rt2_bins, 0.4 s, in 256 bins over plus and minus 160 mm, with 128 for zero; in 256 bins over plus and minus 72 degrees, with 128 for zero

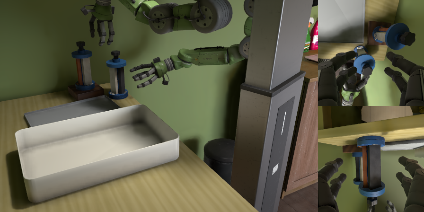R 491 95 82, 53 79 -31, -83 55 0, 110, tips 18 -63 146, 18 63 147, -18 62 147, -18 -63 147. L 545 237 283, 26 -2 -96, 94 -20 26, 59, tips 19 38 146, 18 -38 147, -18 -38 146, -18 38 147. Base. Camera -529 1033 580, 62 -66 -42, -73 -68 0

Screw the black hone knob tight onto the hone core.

0 127 129 127 128 128 128 32 128 128 128 128 128 128 128 128 128 128 128 128 128 128 128 128 128 128 135 128 128 128 128 128 128 128 128 128 128 128 128 128 128 128
